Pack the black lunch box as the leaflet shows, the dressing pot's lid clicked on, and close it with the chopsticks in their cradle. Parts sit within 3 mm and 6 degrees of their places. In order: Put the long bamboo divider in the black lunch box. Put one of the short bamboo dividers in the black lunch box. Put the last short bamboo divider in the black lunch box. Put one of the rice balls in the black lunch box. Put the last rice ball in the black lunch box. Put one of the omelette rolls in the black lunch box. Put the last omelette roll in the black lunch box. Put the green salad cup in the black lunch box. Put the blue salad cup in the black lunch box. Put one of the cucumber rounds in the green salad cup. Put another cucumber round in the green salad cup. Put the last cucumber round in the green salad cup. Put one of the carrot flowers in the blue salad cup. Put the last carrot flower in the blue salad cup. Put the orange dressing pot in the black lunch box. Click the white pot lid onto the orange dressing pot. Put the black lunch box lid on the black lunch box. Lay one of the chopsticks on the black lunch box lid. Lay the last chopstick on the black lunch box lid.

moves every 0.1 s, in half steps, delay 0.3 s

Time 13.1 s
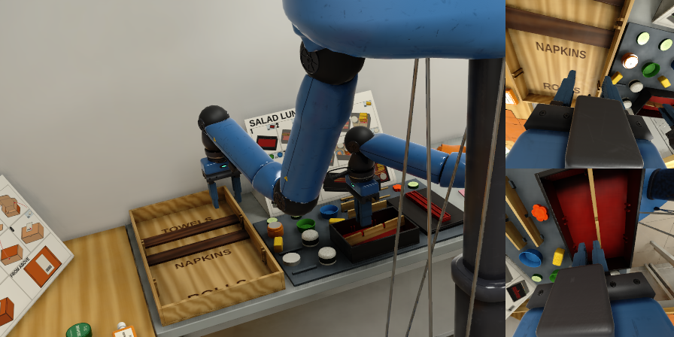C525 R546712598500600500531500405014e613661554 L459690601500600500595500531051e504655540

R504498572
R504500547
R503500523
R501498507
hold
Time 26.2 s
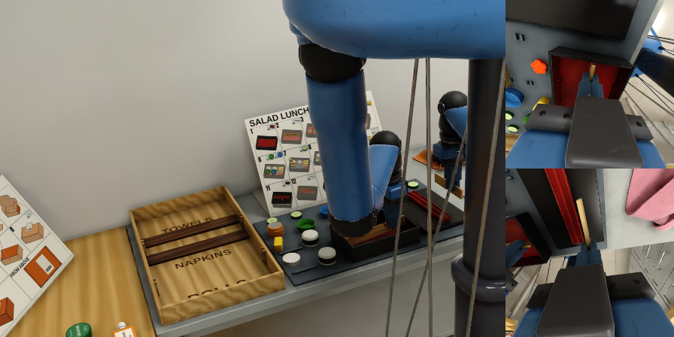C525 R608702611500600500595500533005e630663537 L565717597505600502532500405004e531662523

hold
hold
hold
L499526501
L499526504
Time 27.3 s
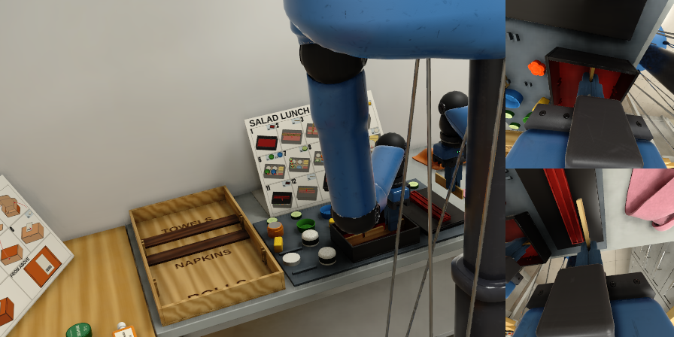C525 R609703611500600500595500533005e630663537 L565721598499600499532500405004e533661526

hold
hold
hold
L500502500501500499510
hold
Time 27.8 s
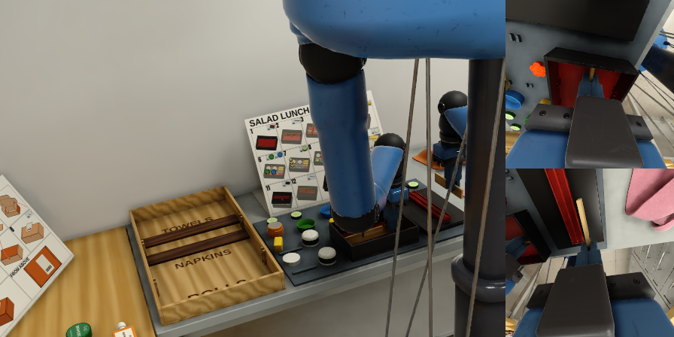C525 R608702611500600500595500533005e630663537 L565721599499600500532500405004e533661526

hold
hold
hold
hold
L500472500
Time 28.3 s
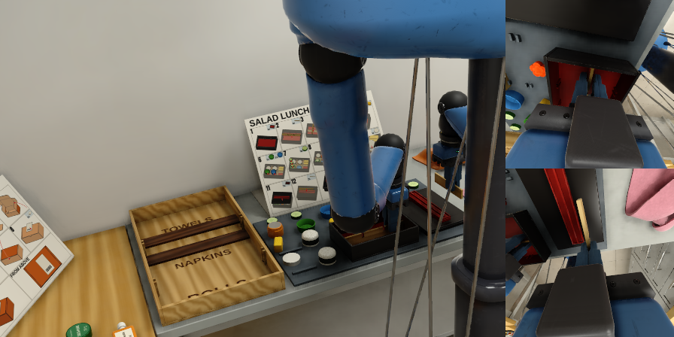C525 R608702611500600500595500533005e630663537 L565721599499600500532500405014e533661526

L493448499500498500538
L463458488500488500500
R499496499 L428480475499478499500
R490482496501500499500 L405486467499472499500
R475470491503500497500 L396486465500468500500
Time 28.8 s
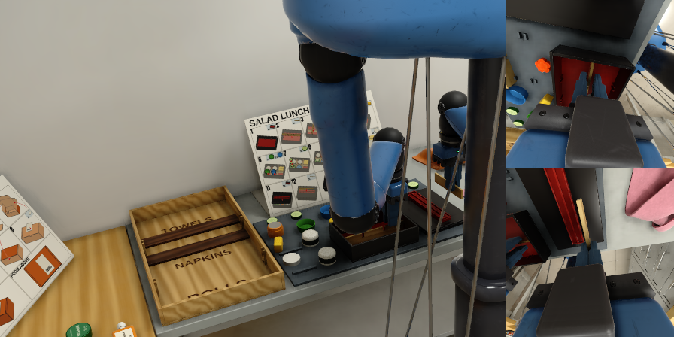C525 R608702611500600500595500533005e630663537 L564715599500600500533500405014e532661525

R444482480504500493500 L394484464500468503500
R414500467507500487500 L394484464499468501500
R403512461507500484500 L396486465499468501500
R400516461507500487500 L396486465499468501500
R398518463507502487500 L394484467500468503500
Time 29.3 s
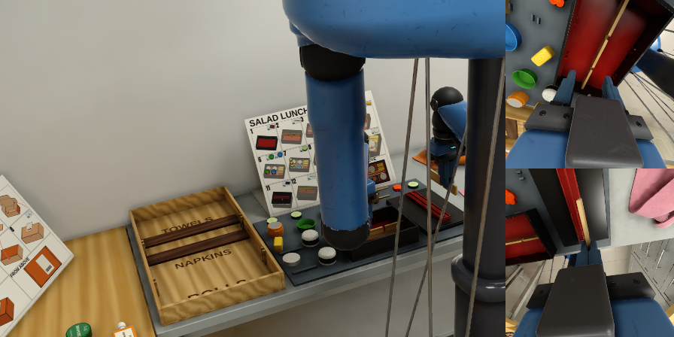C525 R602698609503600502594497533005e631663537 L539710591501600500556500417052e526663513

R397518464509502486500 L393484465500468503500
R396518463507500487500 L396486465499468501500
R397518461507500487500 L401486468499470501500
R401518463507500487500 L422490475500476503500
R407518465507500490500 L448494484500484503500
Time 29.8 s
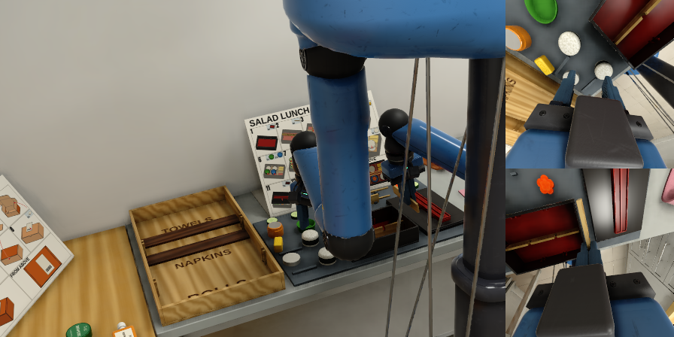C525 R574702598518598510593480531005e626663545 L511706581501600500579500438052e527663504

R425512473506502492500 L472496491499492501500
R449504480503502494500
R476502490501500499500
R494500497
hold
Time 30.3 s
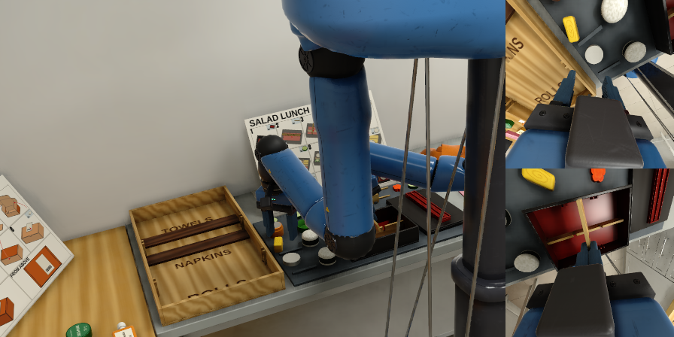C525 R549707589529594517590467529005e606660552 L492703575500600500589500454052e527663506

hold
hold
hold
R500506500
R501510501
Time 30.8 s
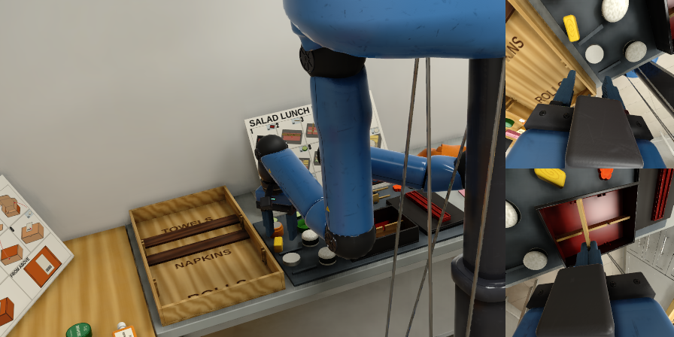C525 R545707587530594517590466528005e603659552 L492703575500600500589500455052e527663506

R501514501
R500514500
R501508496
R501504493499500499500
R501504496492500497500
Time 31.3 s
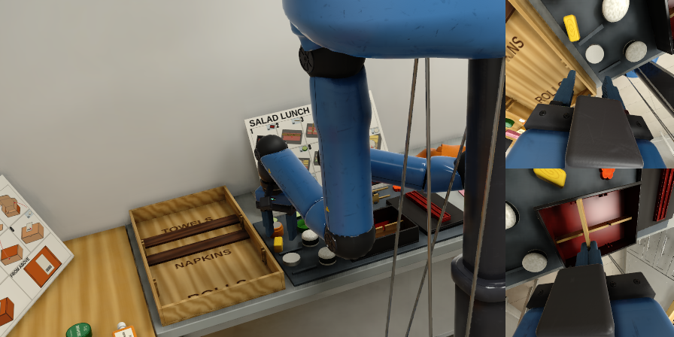C525 R545709588530594517590466528005e603659552 L492703575500600500589500455052e527663506

R500508500487500496500
R500514500492500497500
R500518500
R499514501
R499508501
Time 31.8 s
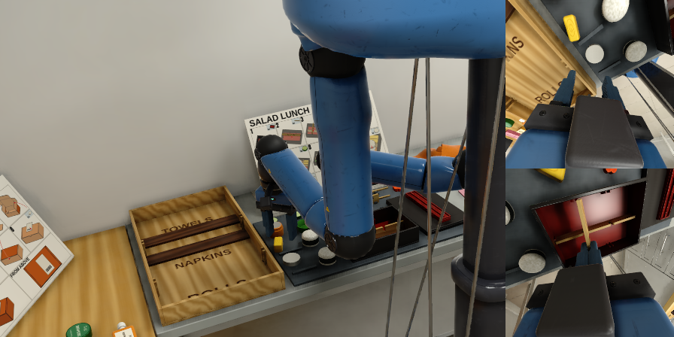C525 R546712587532594512589466530005e602659553 L492703575500600500589500455052e527663506

R499508501
R500510500
R499508499
R496504499
R494502497
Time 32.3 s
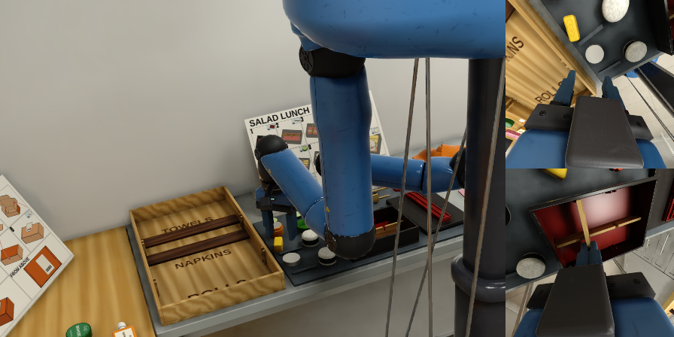C525 R546715587532594511589466531005e602659553 L492703575500600500589500455052e527663506

R494502497500500503500
R500502500493500518500
R504502501487500535500
R507502501486500542500
R507500501486500540500
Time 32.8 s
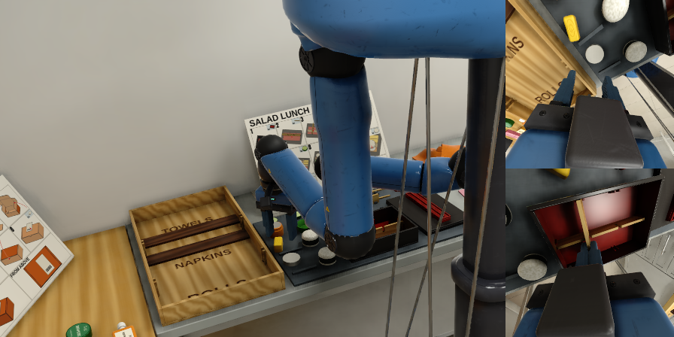C525 R544717587532594511589467531005e601659553 L492703575500600500589500455052e527663506

R504500501493500524500
R500504500
R499506499500500500500
R500506500
R501514501
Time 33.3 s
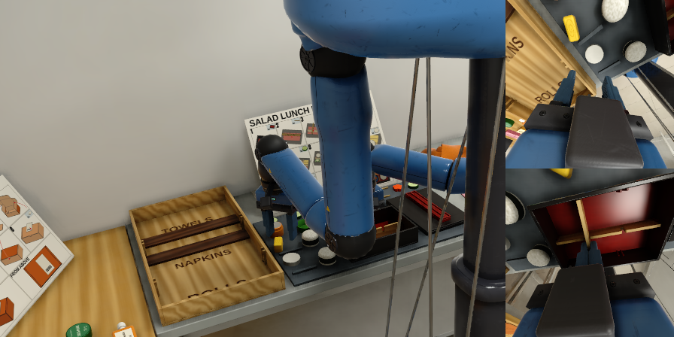C525 R546717587500600500595500533005e616662550 L493703575500600500589500455052e527663506

R503520500500500500509
R503512500
R500504500
hold
hold
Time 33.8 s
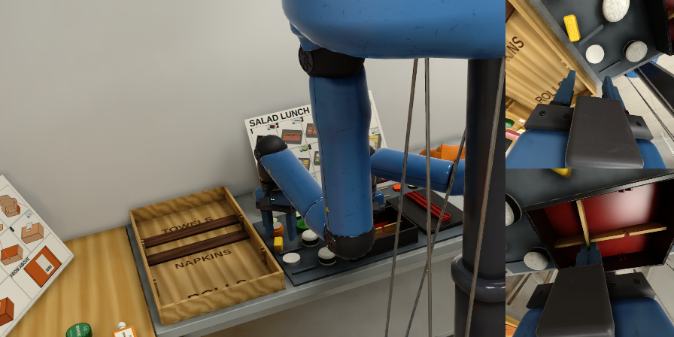C525 R546720587500600500595500533005e617662550 L492703575500600500589500455052e527663506

hold
hold
hold
R500472500
R500448506500506500500
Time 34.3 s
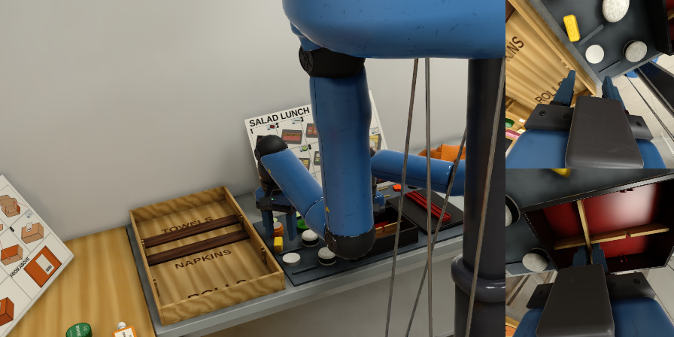C525 R546721587500600500595500533014e617662550 L492703575500600500589500455052e527663506

R500456537500534500500
R498474572499564499500
R498488595499584499500
R498496606500594500503
R498498609501596499500
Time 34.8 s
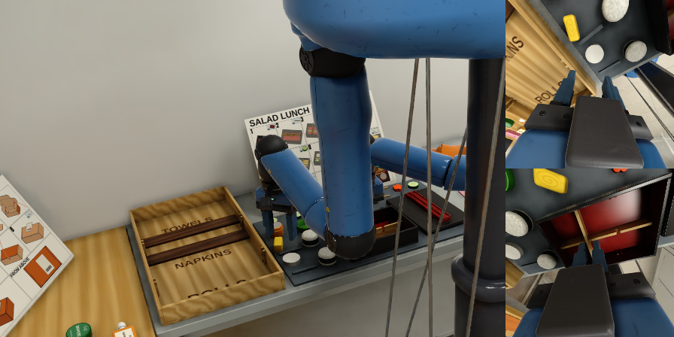C525 R546713593500600500599500515014e615662551 L492703575500600500589500455052e527663506

R499498607501596499500
R498498603503596500500
R499498599503592500500
R498498581501572501500
R498500555501550501500
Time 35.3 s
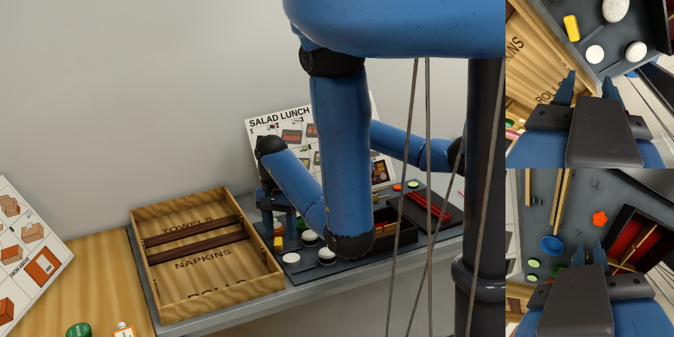C525 R545712622500600499573499432017e604657565 L492703575500600500589500455052e527663506

R498500527501526499500
hold
hold
hold
R500500500
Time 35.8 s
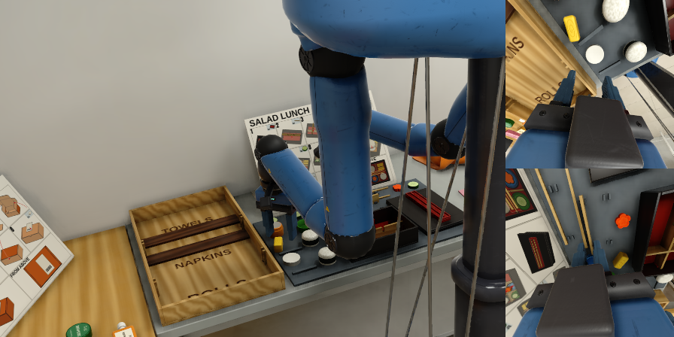C525 R545712638501600499531499405017e598651578 L492703575500600500589500455052e527663506

hold
R501510501
R500528500
R500538500
R500538500
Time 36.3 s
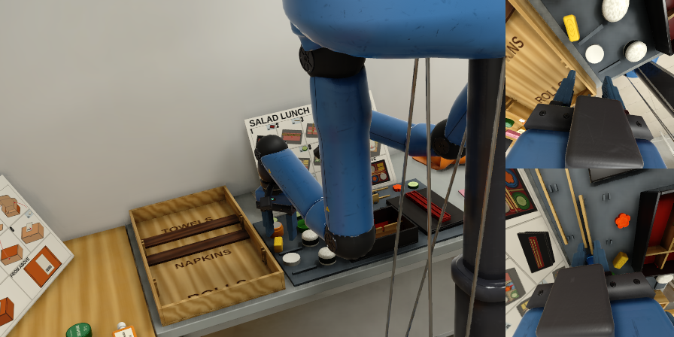C525 R545712638501600500531500405017e598651578 L492703575500600500589500455052e527663506

R500532500
R500520500
R500510500
hold
hold
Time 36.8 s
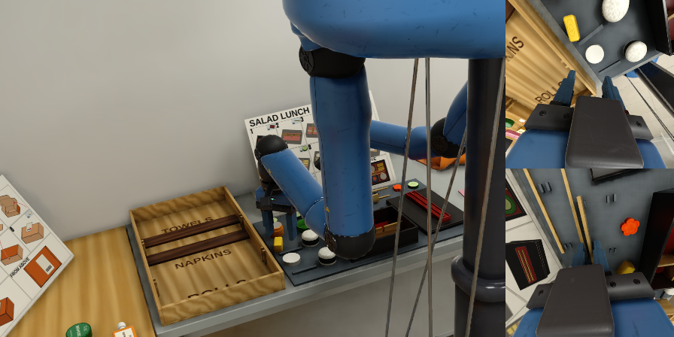C525 R545721638501600500531499405017e597650579 L492703575500600500589500455052e527663506

R501498499501500501483
hold
R500500500
hold
hold
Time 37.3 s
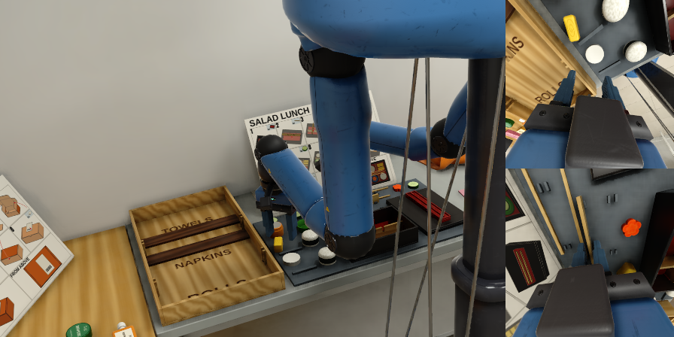C525 R545722638500600500531500405017e597650578 L492703575500600500589500455052e527663506

hold
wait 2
R500476497500498500500
R504452490501490501500
R514446466507464501500
R526452438513436504500
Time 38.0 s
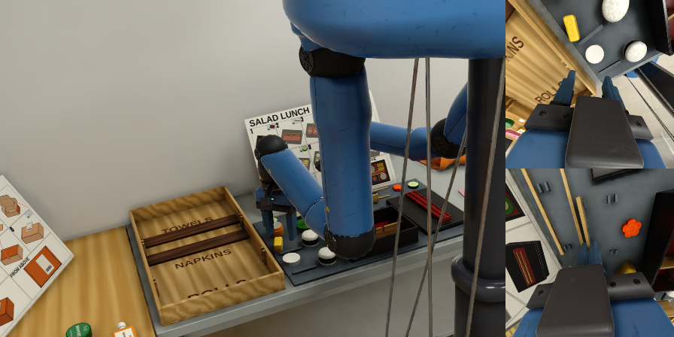C525 R545721638500600500532500405003e597650578 L492703575500600500589500455052e527663506

R533466417516418507500
R536482408515408510500
R536492405514406514500
R533496405511404517500
R532496404510404518500
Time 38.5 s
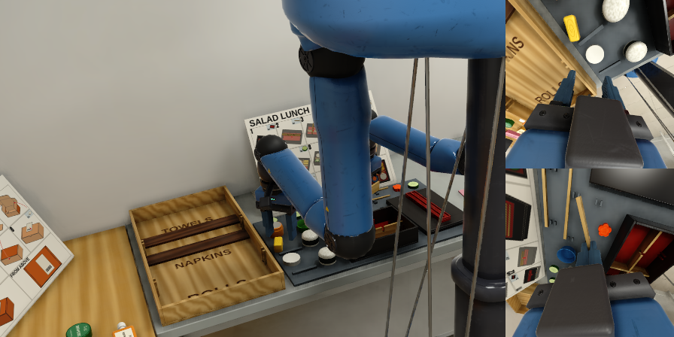C525 R550709623492599509574512434003e609659564 L492703575500600500589500455052e527663506

R532496404506408520500
R526496421501426516500
R519498442500446511500
R510500468499470507500
R503500492
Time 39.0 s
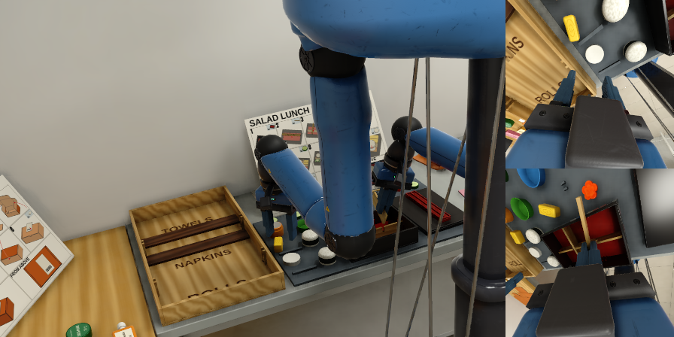C525 R559708597469595501594530516003e631663541 L492703575500600500589500455052e527663506

hold
hold
R501506501
R500510503
R499514501
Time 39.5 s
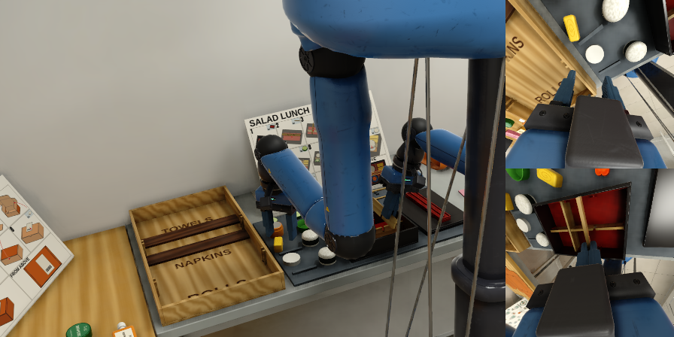C525 R561707592466594495588534533003e635662536 L492703575500600500589500455052e527663506

R500514500
R501510496
R503504494
R501504496493500499500
R501508499487500496500
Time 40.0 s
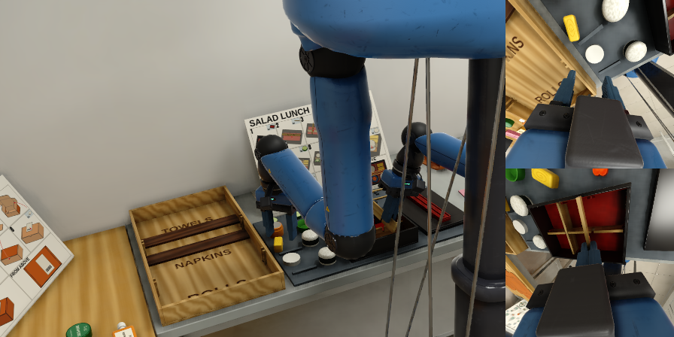C525 R561711592466594495588534533003e635662536 L492703575500600500589500455052e527663506

R500514500490500496500
R500518500
R499512501
R499506501
R500508500
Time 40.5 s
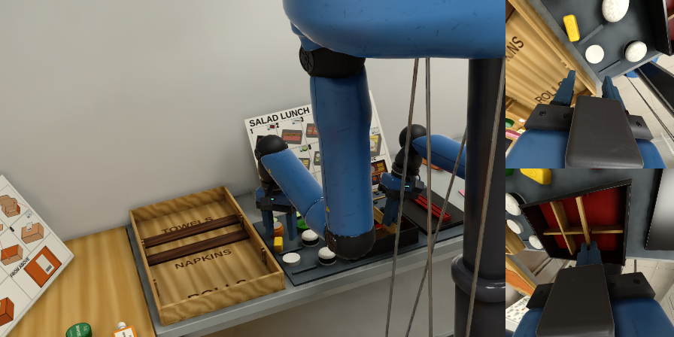C525 R561713591468594489589534530003e633663538 L492703575500600500589500455052e527663506

R503512500
R503510500
R504504501
R506504503
R504504501501500496500
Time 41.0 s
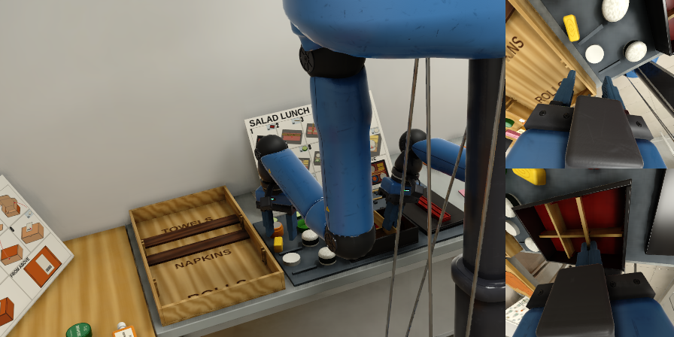C525 R561716592468594489589534530003e633663538 L492703575500600500589500455052e527663506

R500502500507500482500
R499502499512500466500
R496502499514500458500
R494500497513500459500
R496500499507500476500
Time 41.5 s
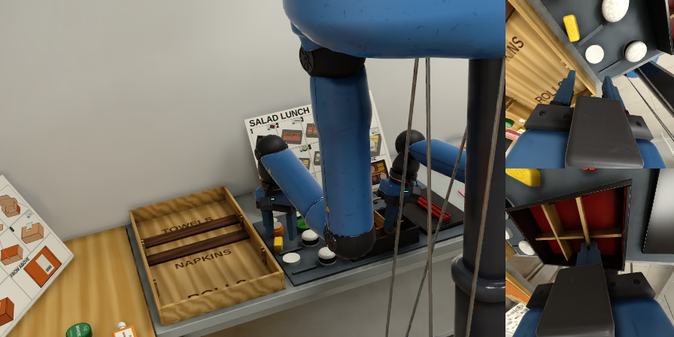C525 R562717592477597492592524532003e633663539 L492703575500600500589500455052e527663506

R499502501
R500504500
R499506499
R499514499
R500520500500500500510
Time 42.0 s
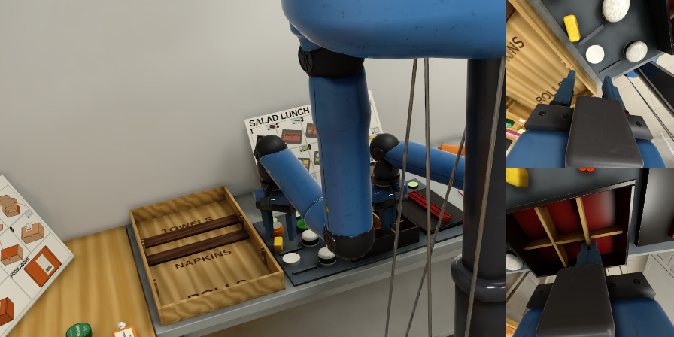C525 R561718592500600500595500532003e626663545 L492703575500600500589500455052e527663506

hold
R500504500
hold
hold
hold
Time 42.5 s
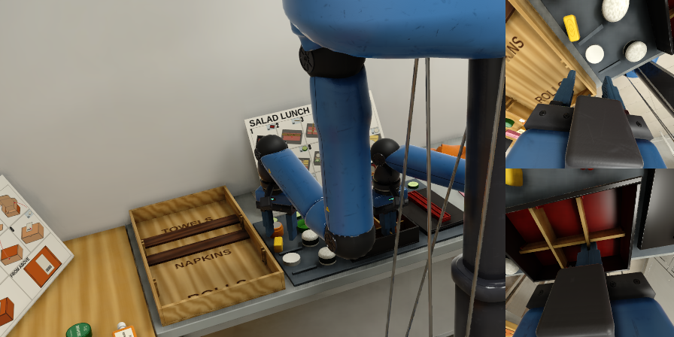C525 R561721592500600500595500532004e626663545 L492703575500600500589500455052e527663506

hold
hold
R499472499 L513504516500484500500
R503448506500504500495 L527510533500468500500
R518458535500528500500 L541518553500450500500
R535478567500554500500 L552522567500436500500
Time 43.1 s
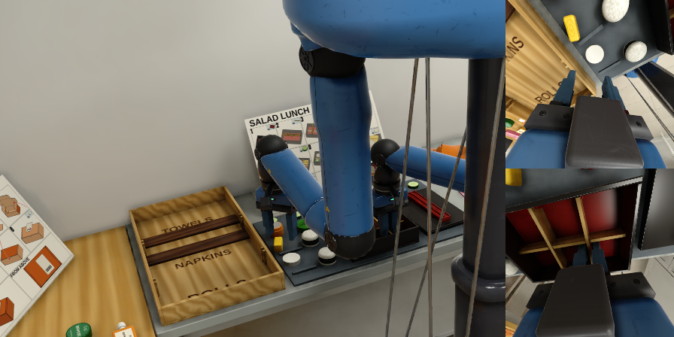C525 R561720591500600500595500532013e626663545 L493703576500600500590500456052e527663506

R543486587500570500500 L556524571501430499500
R547488594500576500500 L553522568503434500500
R550486597501580499500 L543516553500448500500
R550484597500580497500 L528510534501466499500
R549484595501578499500 L513504516501482499500
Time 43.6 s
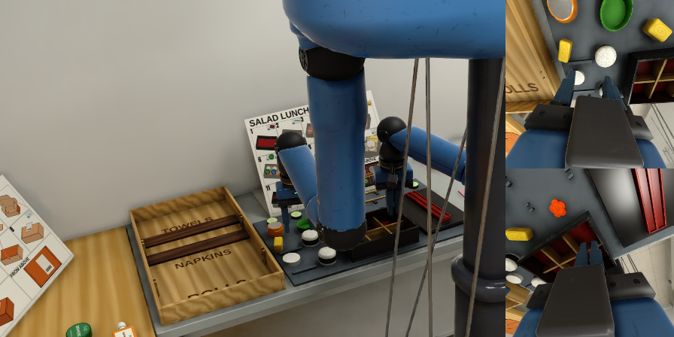C525 R569712607499600500599501490007e624663548 L505709592500600500600500510052e524663514

R549484595501578499500
R549486592500578500500 L500500500
R545486588501572499500
R535488570501556499500
R524492547501540499500
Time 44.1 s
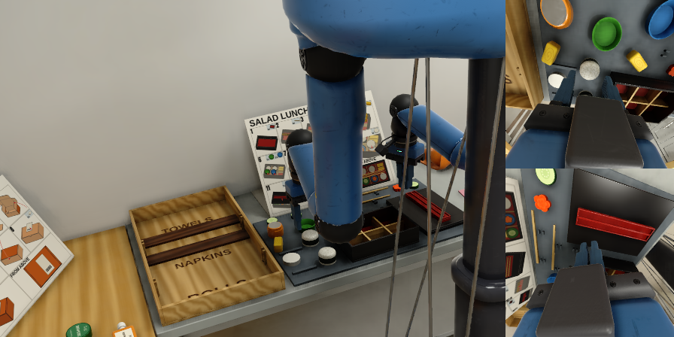C525 R583708633500600499565500424007e619661561 L511711598500600500595500532052e524662520

R513496521501520499500
hold
R500498500
hold
R500500500 L500502500
